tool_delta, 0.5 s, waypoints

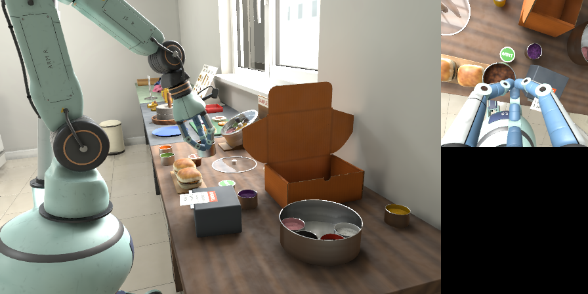R -57 273 884, 32 95 4, 1 4 -100, 0, tips 0 -8 146, 6 3 146, -5 4 146. Base. Camera 444, -2 30 95, 100 5 0

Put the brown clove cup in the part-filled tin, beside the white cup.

R580590523489502532516t501519489i478487483m519484484 B499500500
